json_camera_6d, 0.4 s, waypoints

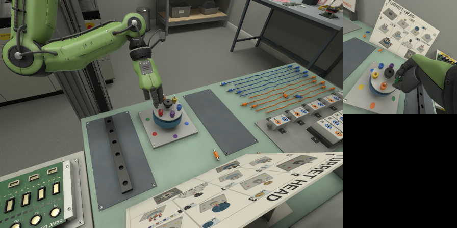R -51 -50 569, 5 65 76, 30 72 -63, 7, tips 16 35 124, 25 57 126, 7 58 125, -10 43 56. Base. Camera 1365, 5 -67 -74
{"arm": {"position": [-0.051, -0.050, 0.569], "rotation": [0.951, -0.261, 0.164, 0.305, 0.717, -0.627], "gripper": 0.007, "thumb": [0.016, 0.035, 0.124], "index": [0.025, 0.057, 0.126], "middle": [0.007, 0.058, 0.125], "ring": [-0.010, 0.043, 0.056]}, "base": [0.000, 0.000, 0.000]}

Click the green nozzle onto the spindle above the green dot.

{"arm": {"position": [-0.052, -0.048, 0.573], "rotation": [0.945, -0.276, 0.177, 0.325, 0.712, -0.622], "gripper": 0.000, "thumb": [0.019, 0.057, 0.115], "index": [0.021, 0.045, 0.121], "middle": [0.006, 0.047, 0.120], "ring": [-0.010, 0.043, 0.055]}, "base": [0.000, 0.000, 0.000]}
